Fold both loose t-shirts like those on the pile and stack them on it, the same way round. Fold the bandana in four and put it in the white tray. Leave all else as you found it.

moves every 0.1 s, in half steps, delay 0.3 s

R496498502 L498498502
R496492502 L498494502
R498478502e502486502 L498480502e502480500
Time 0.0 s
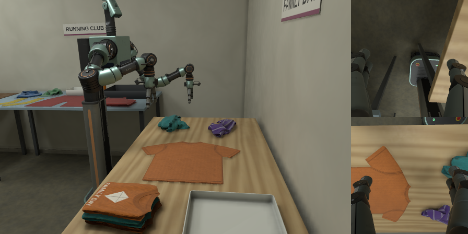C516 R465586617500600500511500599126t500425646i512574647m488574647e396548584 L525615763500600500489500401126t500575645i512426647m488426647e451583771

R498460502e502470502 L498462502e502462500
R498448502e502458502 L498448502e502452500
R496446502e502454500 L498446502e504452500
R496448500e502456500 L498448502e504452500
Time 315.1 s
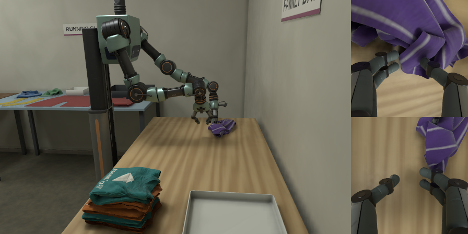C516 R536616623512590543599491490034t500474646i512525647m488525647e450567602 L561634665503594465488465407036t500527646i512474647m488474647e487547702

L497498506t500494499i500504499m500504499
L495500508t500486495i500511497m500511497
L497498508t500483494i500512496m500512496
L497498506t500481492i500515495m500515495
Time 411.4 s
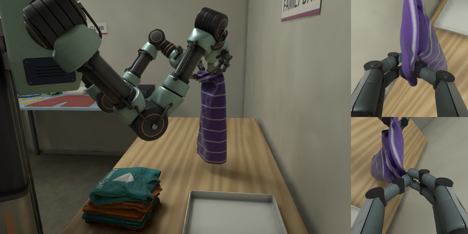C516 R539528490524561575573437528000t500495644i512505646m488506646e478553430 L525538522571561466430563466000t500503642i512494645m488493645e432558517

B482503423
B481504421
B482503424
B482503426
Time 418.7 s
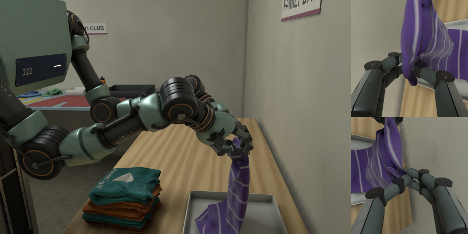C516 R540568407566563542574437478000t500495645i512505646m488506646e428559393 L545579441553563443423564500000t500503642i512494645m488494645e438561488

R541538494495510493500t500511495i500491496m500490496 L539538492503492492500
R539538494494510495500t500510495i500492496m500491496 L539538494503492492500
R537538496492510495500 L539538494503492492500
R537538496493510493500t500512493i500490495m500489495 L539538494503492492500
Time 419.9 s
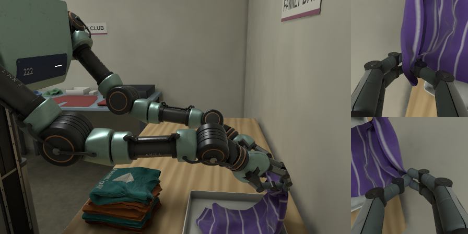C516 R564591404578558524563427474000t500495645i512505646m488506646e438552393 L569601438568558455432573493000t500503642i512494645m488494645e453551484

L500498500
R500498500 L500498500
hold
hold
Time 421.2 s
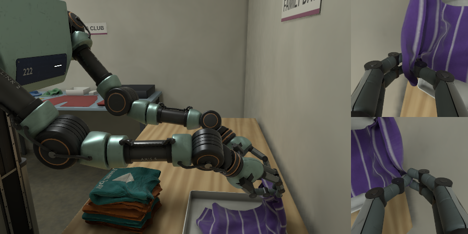C516 R559597405574562525567430474000t500495645i512505646m488506646e436553393 L565605439564562455428569494000t500503642i512494645m488494645e452552485

R457540507502496518500 L465530506504502517500
R457538507502496518500 L465528506502502514500
R457538507502494520500 L463530508502504514500
R455538505502494520500 L465528508502504516500
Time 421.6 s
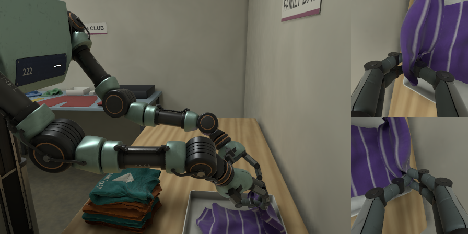C516 R552605406567569528575438475000t500495645i512505646m488506646e433556393 L559610440557569454422562497000t500503642i512494645m488494645e450554485

R457538507502496520500 L465528506502504516500
R457538507502496520500 L465530506504502517500
R459536508500496520500 L463530506504502517500
R457538505500496520500 L463528506504502517500
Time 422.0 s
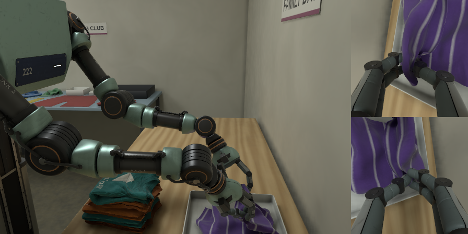C516 R543614407555577531583450477000t500495645i512505646m488506646e431557393 L552617441548575455415553500000t500503642i512494645m488494645e448555486

R459536508500496520500 L463530506504502517500
R459536506500496520500 L463530506506502517500
R461534508500496520500 L463528506506504517500
R461534506500496520500 L463530506506504517500
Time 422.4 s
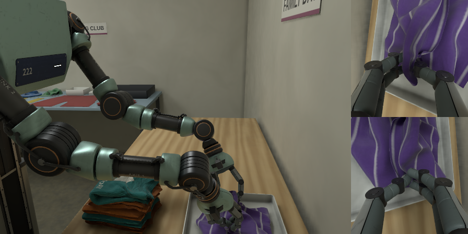C516 R534622409543584533590463479000t500495645i512505646m488506646e430557393 L544624442537582456410543502000t500503642i512494645m488494645e447556487

R461534506500496520500 L463530506504502517500
R469526505500498516500 L471522505503502512500
R481512504
R494500501
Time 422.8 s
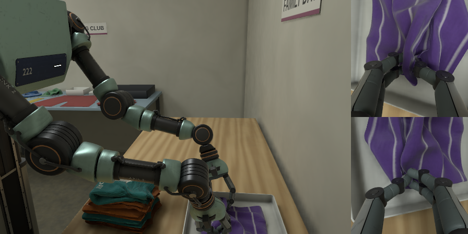C516 R525631410527590534596478482000t500495644i512505646m488506646e431557393 L536632444525588459405530506000t500503642i512493645m488494645e447556486

L498496500
hold
R498496500
R506480499501500494500 L502486498498500496500
R517458496501502486500 L506470499497500490500
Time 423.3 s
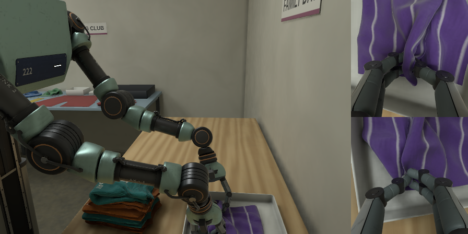C516 R522634411522591534597483482000t500495644i512505646m488506646e432556393 L533634444521589460404526507000t500503642i512493645m488494645e448555487

R523442494504502480500 L508458497495500487500
R521440496506500481500 L506456497493500487500
R519438496506500481500 L506454497493500487500
R517438496506500481500 L506452499493500487500
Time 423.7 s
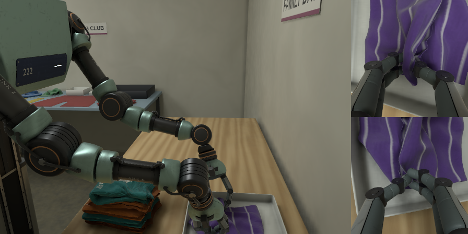C516 R524630410526590534596479482000t500495644i512504646m488506646e431557393 L535631444524588459405529507000t500503642i512493645m488494645e446557487

R510436497506500481500 L504450500493500487500
R506434499508498481500 L502448500493500487500
R500430498506498483500 L498444500493502487500
R498428500505496487500 L496438500493504489500
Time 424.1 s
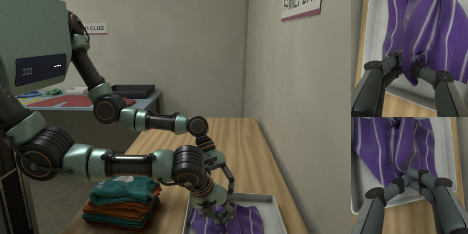C516 R529616409540583538592465480000t500495644i512504646m488506646e426560393 L537621443533583455408539505000t500503642i512493645m488494645e441560487

R496424500505496488500 L494434501493506491500
R496422500503496488500 L494432503493506491500
R496422500503496488500 L492430503493506491500
R496416502503496488500 L492424503491504491500
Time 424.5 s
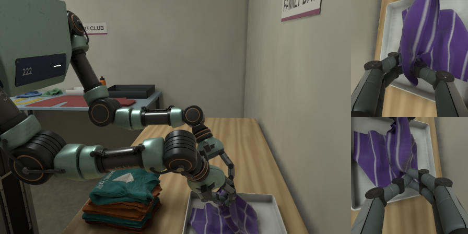C516 R530601409548576543587456480000t500495645i512504646m488506646e422562393 L537609443539578450412547504000t500503642i512494645m488493645e436562488

R494416501503496488500 L490424503491504491500
R494420501503496488500 L488426503493504491500
R496422500503496488500 L488426501495504489500
R494426499501498488500 L488430501495504489500
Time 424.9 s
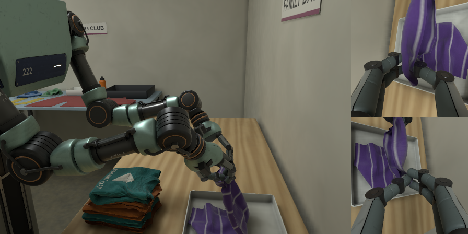C516 R529585409553571546584449481000t500495645i512504646m488506646e421563393 L535594444541572445415552505000t500503642i512494645m488493645e434563489

R492428499501498492500 L488432501495504493500
R492432503501498494500 L488436503494506495500
R492434503500498496500 L488438503496506498500
R488436503500498496500 L485438504496504498500
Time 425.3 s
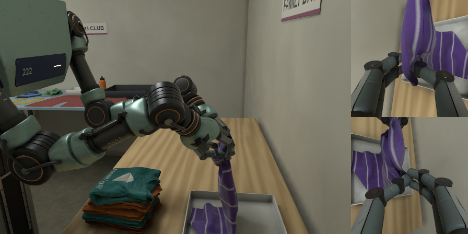C516 R529571409557566548580443482000t500495645i512504646m488506646e422562393 L534581444544568441419558505000t500503642i512494645m488493645e432564489

R484436502 L483436504496504498500
R481436504500496498500 L482438502496506500500
R481438504500496496500 L482440502498506500500
R479440504502496496500 L481440504496504498500
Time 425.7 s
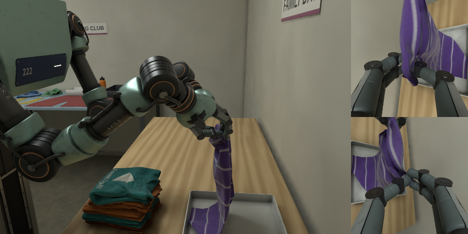C516 R527556410559564549579440483000t500495645i512504646m488506646e425561393 L531567444544564438420560506000t500503642i512494645m488493645e434564490

R477442504502496498500 L479440506496504498500
R477442504502496498500 L477444506496506498500
R475444505502494496500 L477442504496506498500
R475450505502494496500 L479448504496504498500
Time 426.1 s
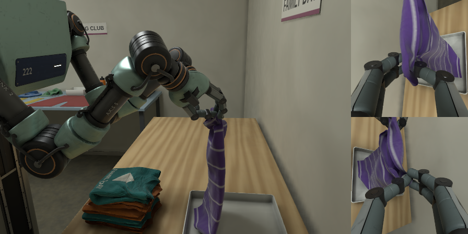C516 R523545410559563550578439484000t500495645i512504646m488506646e428559393 L528556445543563435421561507000t500503642i512494645m488493645e437562490

R481464504 L484462502
R490482501 L492482501500502500500
hold
hold
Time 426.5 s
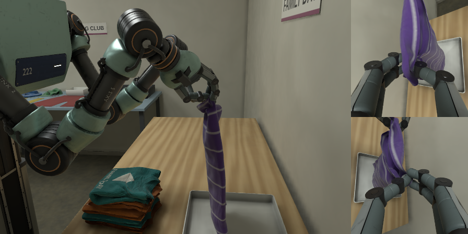C516 R518533411559561554577437486000t500495645i512504646m488506646e432557392 L523543446541560432422563508000t500503642i512494645m488493645e440561492

hold
R498498500
hold
hold
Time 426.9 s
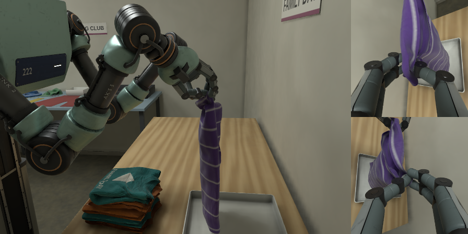C516 R518532411559561554577438486000t500495645i512504646m488506646e433556392 L523542446541561432422562509000t500503642i512494645m488493645e441561492

hold
hold
hold
hold
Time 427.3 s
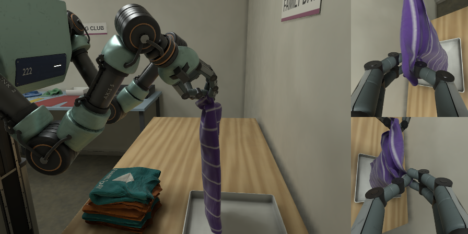C516 R518532411559561554577438486000t500495645i512504646m488506646e433556392 L523542446541561432422562509000t500503642i512494645m488493645e441561492

hold
hold
hold
hold
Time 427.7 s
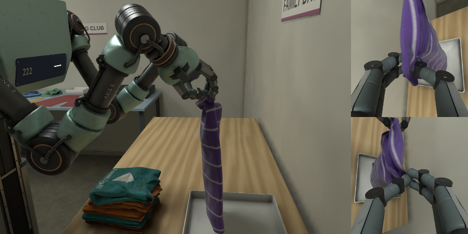C516 R518532411559561554577438486000t500495645i512504646m488506646e433556392 L523542446541561432422562509000t500503642i512494645m488493645e441561492

hold
hold
R485500504 L483500504
R473504507502498500500 L473504507500502500500
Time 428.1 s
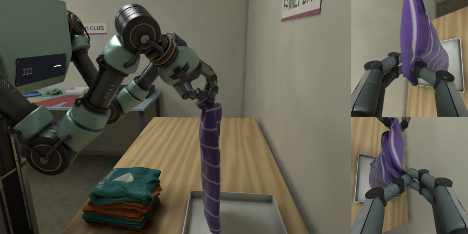C516 R518532411559561554577438486000t500495645i512504646m488506646e433556392 L523542446541561432422562509000t500503642i512494645m488493645e441561492

R467506509 L469506509
R471506507502498502500 L471506507498502502500
R475508505502496502500 L475508505498502502500
R479510504 L479510506500504502500
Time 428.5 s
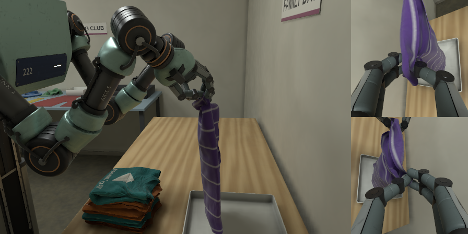C516 R515532412558560555577438486000t500495645i512504646m488506646e431557393 L520543447540561431422562509000t500503642i512494645m488493645e439562493

R484512502500496502500 L483512504
R487512505 L486512502500502502500
R490512503502498502500 L490512503500502502500
R492512501502498500500 L494512501
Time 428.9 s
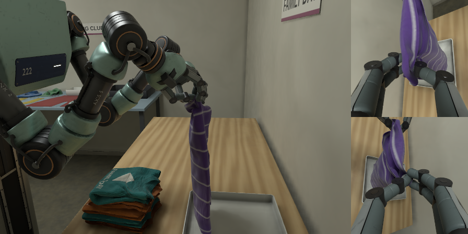C516 R511534413557560556578439487000t500495645i512504646m488506646e427559393 L516545448539560430422561510000t500503642i512494645m488493645e435564495

R496514500500498500500 L498516500
R500520500 L500518498502500500500
R504522498500500502500 L504520498
R508522499 L506520499502498500500
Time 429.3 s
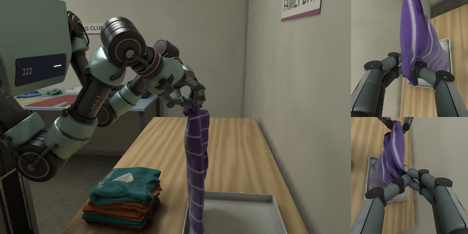C516 R509537414555561558579440488000t500495645i512504646m488506646e425561393 L514548448537561430421560511000t500503642i512494645m488493645e433565497

R510520499 L508520499
R512518497498502500500 L510516499502498500500
R517512496 L516512498502496498500
R520508498498504500500 L523506496502494498500
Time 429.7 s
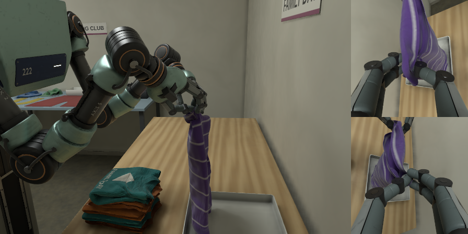C516 R510542414554561558580441489000t500495645i512504646m488506646e423562393 L515553448537562431421560511000t500503642i512494645m488493645e431565496

R526504497498504500500 L529506495502494498500
R533504495498506500500 L533504493502494498500
R533506495498506500500 L533506495502494498500
R528506497500506500500 L529506495502494498500
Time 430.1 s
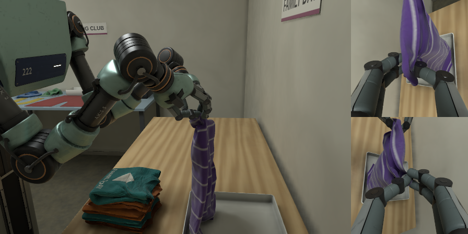C516 R515545413555562556579440488000t500495645i512504646m488506646e424562393 L520556447539563433421560510000t500503642i512494645m488493645e432565494

R523510496 L523510496502494498500
R521516496498504498500 L519516496502494498500
R517522496498504498500 L515522496502494498500
R512524499 L512522497502496498500
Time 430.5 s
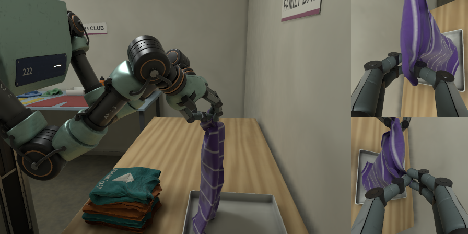C516 R522547412557563553579441485000t500495645i512504646m488506646e427560393 L527558446543564436421561508000t500503642i512494645m488493645e435564492

R506516499500502500500 L508516499
L502506500500498500500
hold
hold
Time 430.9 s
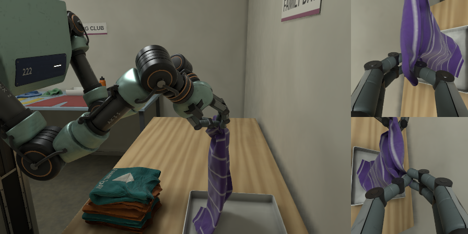C516 R525552411558563552578440484000t500495645i512504646m488506646e427560393 L530562446545564438421561506000t500503642i512494645m488493645e435563490

hold
hold
hold
hold
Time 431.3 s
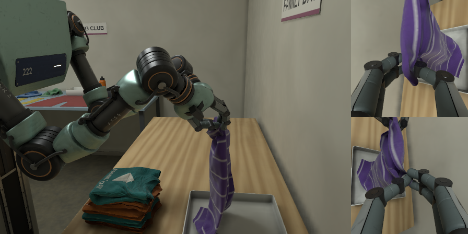C516 R526552411558563552578440484000t500495645i512504646m488506646e426560393 L531563446546564438421561505000t500503642i512494645m488493645e434563490

hold
hold
hold
hold
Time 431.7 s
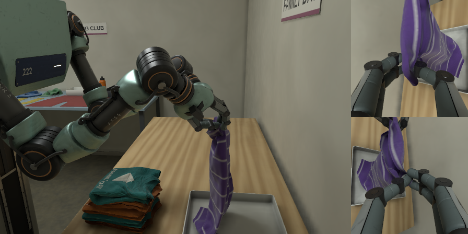C516 R526552411558563552578440484000t500495645i512504646m488506646e426560393 L531563446546564438421561505000t500503642i512494645m488493645e434563490

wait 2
R500484500 L500484500
R502470500 L502472500498502500500
R502460502500502498500 L502466498
R502460502 L502466500498502498500
R500458502 L500464500496500498500
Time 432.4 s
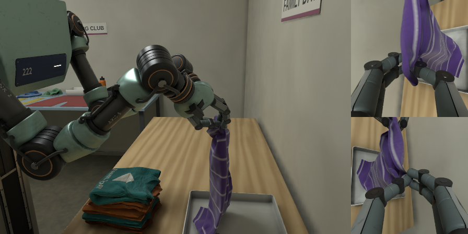C516 R526551411558563552578440484000t500495645i512504646m488506646e427560393 L531562446546564438421561505000t500503642i512494645m488493645e435563490

R498454502500500498500 L498460500
R494448503 L494458499498502500500
R487444505500500498500 L492454499496504500500
R483448504500500496500 L488456501496506500500
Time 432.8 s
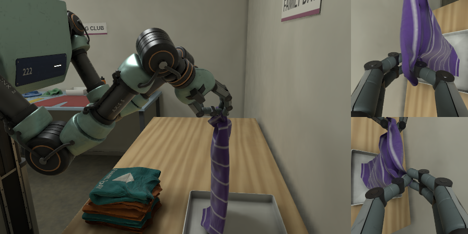C516 R527542412559562551578439483000t500495645i512504646m488506646e431557393 L532554445546562437422562505000t500503642i512494645m488493645e438562490

R481460504500498496500 L486464502496506500500
R479476506502496498500 L484478502
R479490504 L484490502498502500500
R478498502502498500500 L482498500498502500500
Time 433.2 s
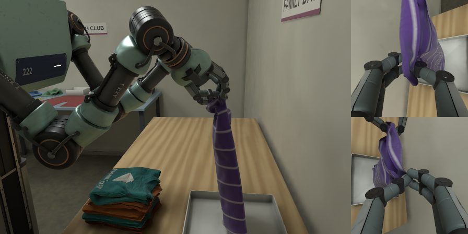C516 R525532412561561551576438483000t500495645i512504646m488506646e435554394 L530546445544561434422562506000t500503642i512494645m488493645e442560491

R475498503502496500500 L482498502498504502500
R475498503502496502500 L479498504
R474498503504496502500 L477498504498504500500
R474498503504496500500 L475500503
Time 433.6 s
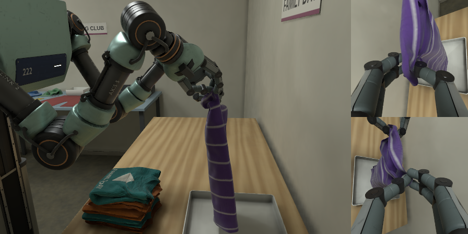C516 R521530413560560553577438484000t500495645i512504646m488506646e435554394 L527544446543560432422562506000t500503642i512494645m488493645e442560492

R472500503502496500500 L475498503498502502500
R469498505502496500500 L474498503498502502500
R467498505502496500500 L471498505498504502500
R467498505502496500500 L469498505
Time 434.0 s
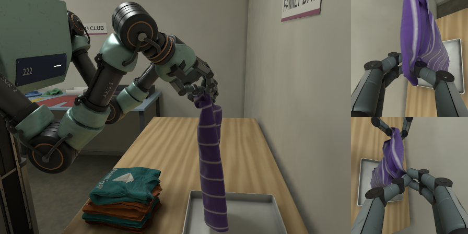C516 R516530414558559556578439485000t500495645i512504646m488506646e432556393 L523544446541559431422562507000t500503642i512494645m488493645e440561494

R467498505502496500500 L469498505
R478498502502498500500 L480498502500502500500
L492498501
hold
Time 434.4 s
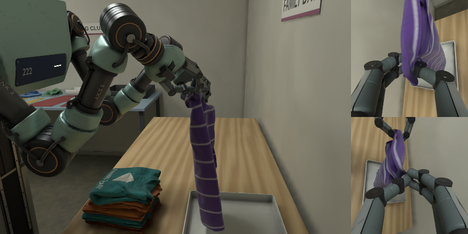C516 R509530415556559558578439486000t500495645i512504646m488506646e430558393 L517544447539559429421561508000t500503642i512494645m488493645e437563496

hold
hold
hold
R496498502
